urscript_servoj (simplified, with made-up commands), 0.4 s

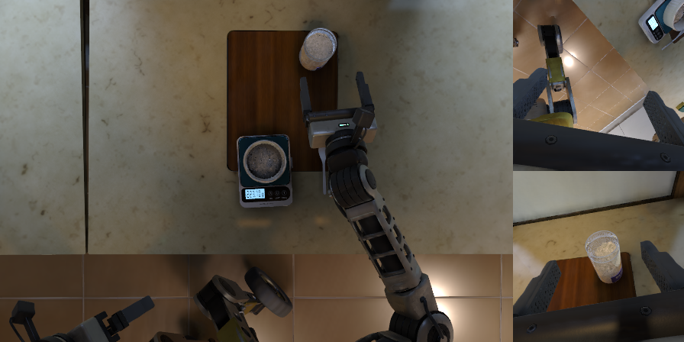R joints -49 54 58 107 -143 45 -144, 350 -678 197, 68 -56 -47, -63 -78 0, 92. L joints 105 2 -83 88 -61 78 -103, 320 -142 302, -22 -35 -91, -14 -91 38, 110. Torso joints 375. Camera 357 -475 1075, -3 1 -100, -71 -71 1
right: servoj([-0.8472, 0.9447, 1.0150, 1.8598, -2.4901, 0.7799, -2.5159])
right: rq_move(42)
left: servoj([1.8310, 0.0378, -1.4466, 1.5433, -1.0718, 1.3571, -1.7975])
left: rq_move(0)
set_torso([0.375])

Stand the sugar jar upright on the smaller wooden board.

halt
